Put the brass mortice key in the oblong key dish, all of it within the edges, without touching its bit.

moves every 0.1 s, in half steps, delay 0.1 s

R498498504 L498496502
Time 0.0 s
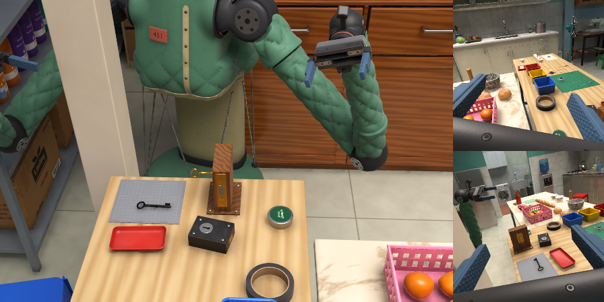C539 R383668516594508468468496405110e321769601 L553669514474507404409532527110e600783591

L486500501502502496500
L468508497506504488495
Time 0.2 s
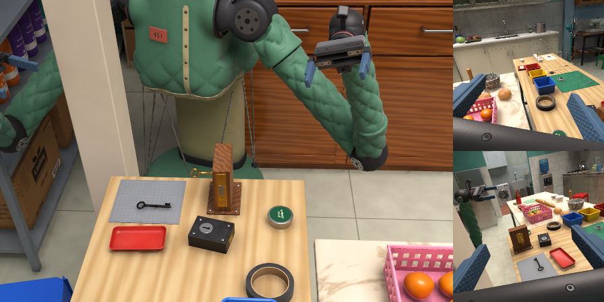C539 R383668516594508468468497405110e321769601 L553669514474507404409532527110e600783591

L448516492509506480500
L428522489511510472496
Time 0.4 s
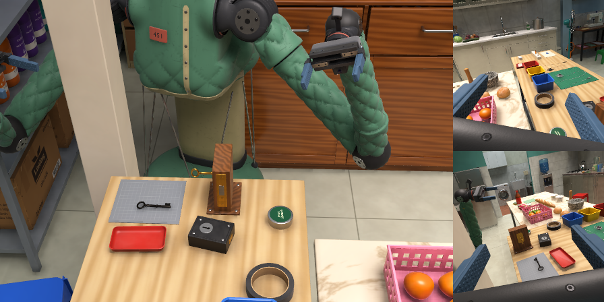C539 R383668516594508468468497405110e321769601 L547671512472513405413538530105e603779591

L417526487513512468500
L413526487515512465497
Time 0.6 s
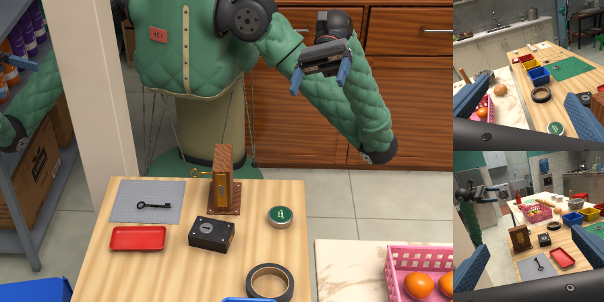C539 R383668516594508468468497405110e321769601 L541674511471518406417544534101e606776591

L412526489515512465500
L414526491515512465496
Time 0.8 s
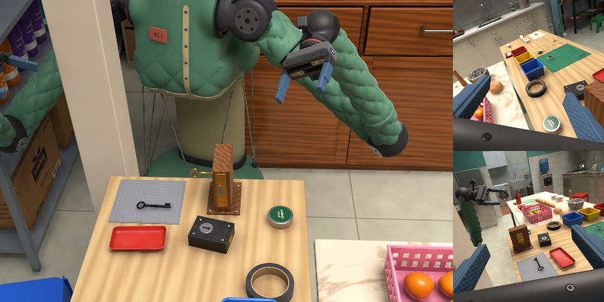C539 R383668516594508468468497405110e321769601 L532677509470527408425552540098e611767589

L422526493513512470500
L430524495513510472500e527402467
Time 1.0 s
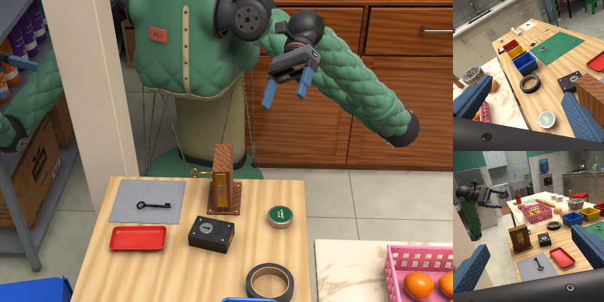C539 R382668516594508468468497405110e321769601 L521681507471537412435560547094e619750585

R500496502 L432522494511510474496e519404463
L440518496511510476500e507416460
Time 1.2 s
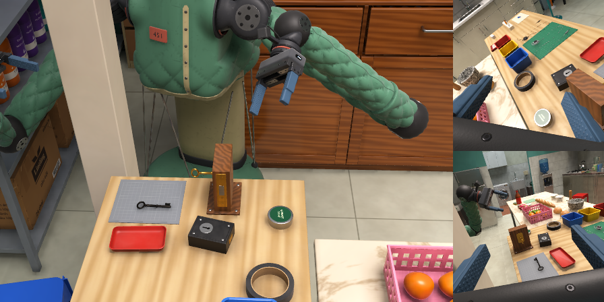C539 R383668516594508468468497405110e321769601 L514684506472544415443564552090e621740582

L446518500509508478500e472468441
L444518500509508478497e443506424
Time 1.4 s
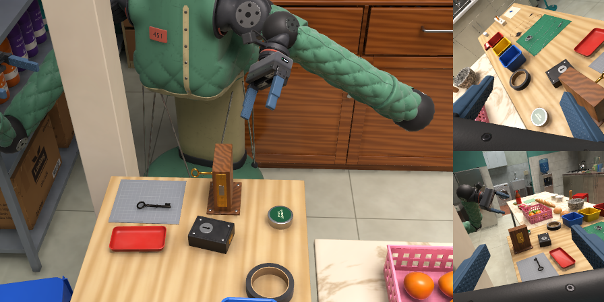C539 R383668516594508468468497405110e321769601 L510685506473548417448566555090e622735580

L436522500511510476500e429512415
L432522502513510474496e423502413
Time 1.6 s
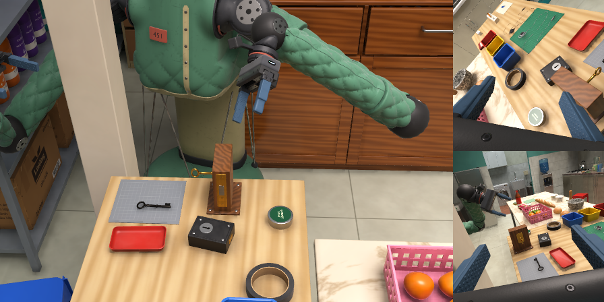C539 R383668516594508468468497405110e321769601 L504688505475553419455568558087e616735572

L426528505513512472500
L424532507513512468497e419492419
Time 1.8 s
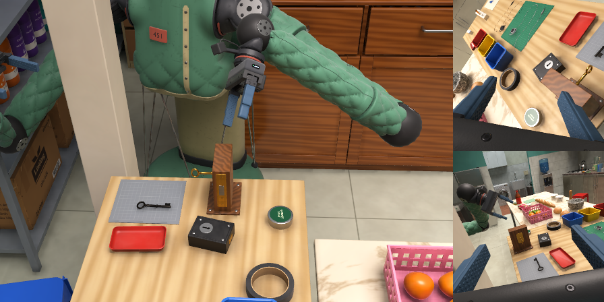C539 R383668516594508468468497405110e321769600 L497691505478560423464569563083e609735563

L428538509515512465500e438468432
L434542508515512465496e454448446
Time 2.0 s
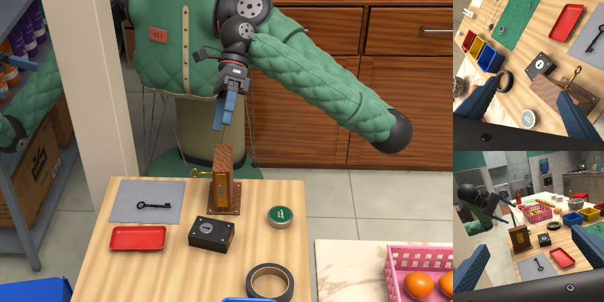C539 R383668516594508468468497405110e321769600 L487696506483567428479569569080e598732551

L448548508515510467500e473442461
L460554509515510469500e481446471
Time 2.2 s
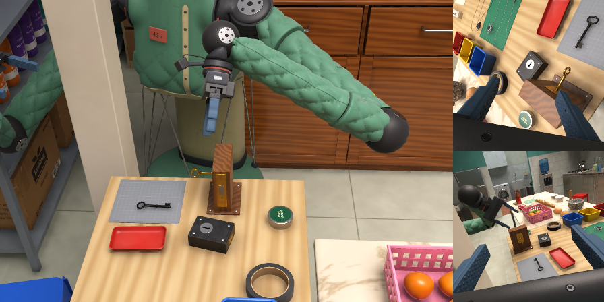C539 R383668516594508468468497405110e321769600 L483700506488571431487568573076e596728548

L476550509511510474500e491452484
L488540506509508480500e506464494
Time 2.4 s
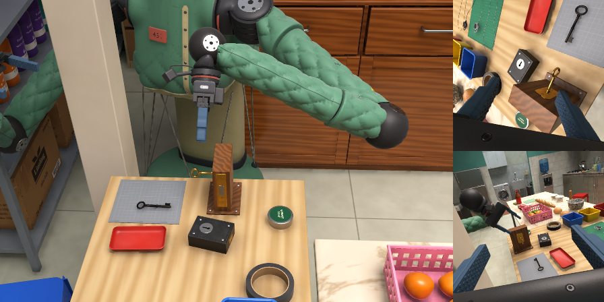C539 R383668516594508468468497405110e321769600 L479708507495576436499564577076e594719544

L496524506506504490500e506478500
hold
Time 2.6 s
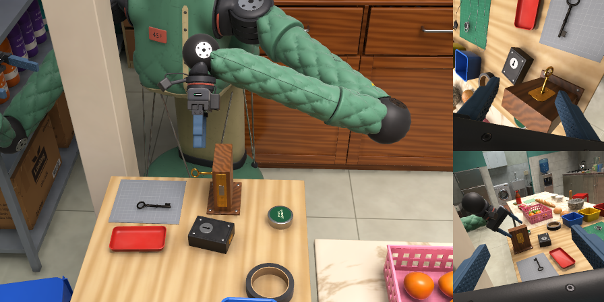C539 R383668516594508468468497405110e321769600 L478711507497578438503562578076e595716545

L498500504
L498498502
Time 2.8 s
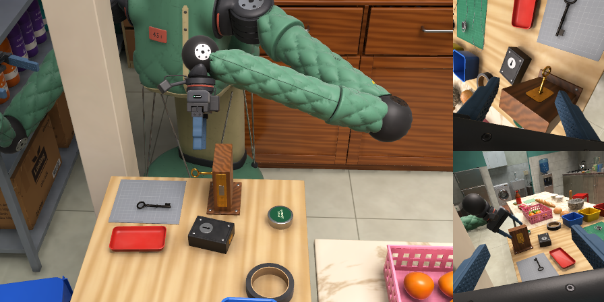C539 R383668516594508468468497405110e321769600 L478711507497578438503562578076e595716545

hold
hold
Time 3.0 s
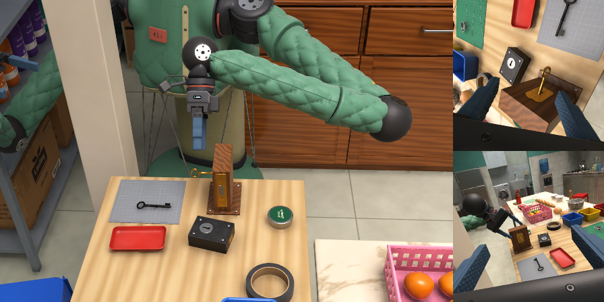C539 R383668516594508468468497405110e321769600 L478711507497578438503562578076e595716545

hold
L498492506
hold
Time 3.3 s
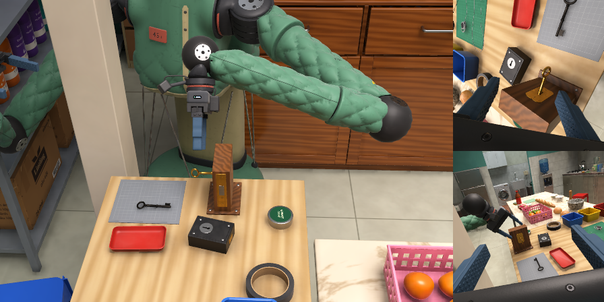C539 R383668516594508468468497405110e321769600 L478711507497578438503562578076e595716545

hold
hold
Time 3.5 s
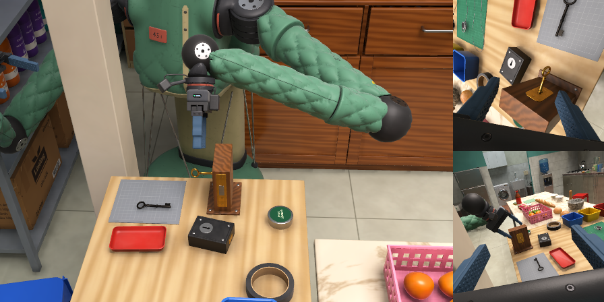C539 R383668516594508468468497405110e321769600 L478711508497578438503562578076e595716544

Le502492500
Le506478502
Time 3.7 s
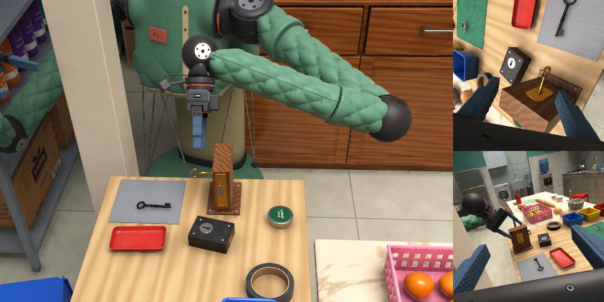C539 R383668516594508468468497405110e321769600 L478711507497578438503562578076e595715545

Le510466504
Le512460506
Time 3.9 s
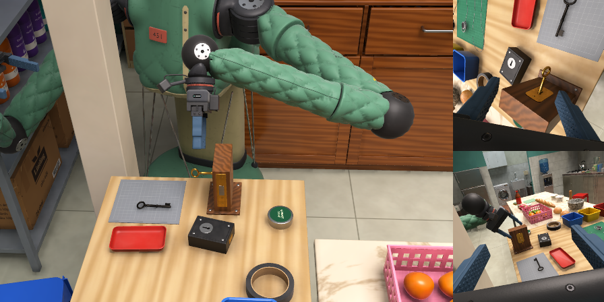C539 R383668516594508468468497405110e321769600 L478711507497578438503562578076e597711545

Le510460506
Le514458507
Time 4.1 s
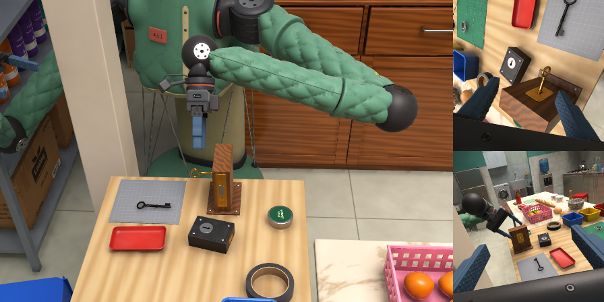C539 R383668516594508468468497405110e321769600 L478711507497578438503562578076e598706546

Le512458508
Le508460506
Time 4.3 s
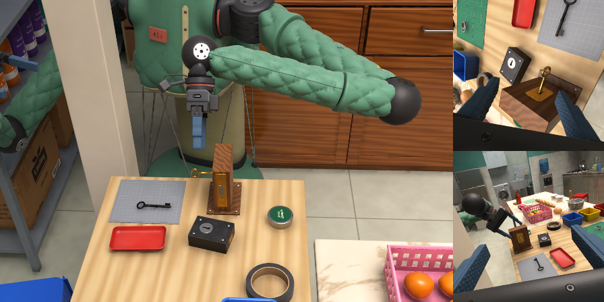C539 R383668516594508468468497405110e321769601 L478711507497578438503562578076e599704547

Re502502496 Le506464504
Le506464506
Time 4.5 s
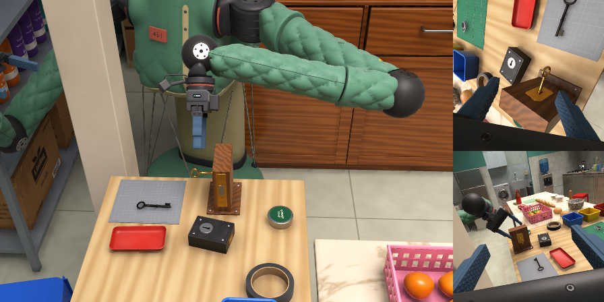C539 R383668516594508468468497405110e321769600 L478711508497578438503562578076e601697548

Le506466506
R498498504 Le504464506
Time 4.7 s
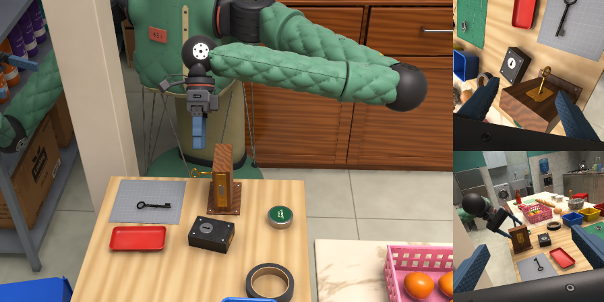C539 R383668516594508468468497405110e321769601 L478711507497578438503562578076e602695548

Le504464506
Le500466504
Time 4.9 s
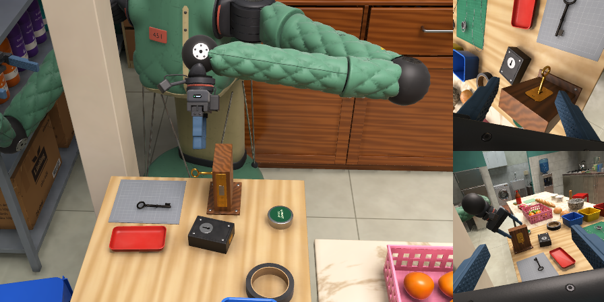C539 R383668516594508468468497405110e321769600 L478711507497578438503562578076e603689550

Le500468504
Le502464506
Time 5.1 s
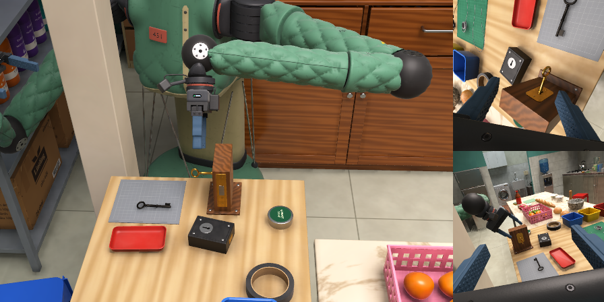C539 R383668516594508468468497405110e321769601 L478711507497578438503562578076e604685551

Le500464506
Le500466506
